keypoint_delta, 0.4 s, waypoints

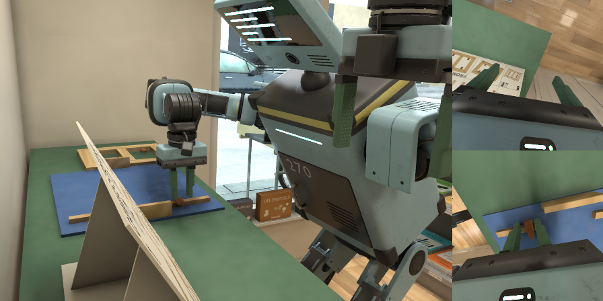R -96 338 869, 0 100 0, -89 0 -46, 28. L 170 93 387, 0 100 0, 49 0 -87, 110. Base. Camera 388, 1 25 97, 100 -4 0

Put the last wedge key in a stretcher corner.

R501519501498501499498500499 L500500500 B500500500
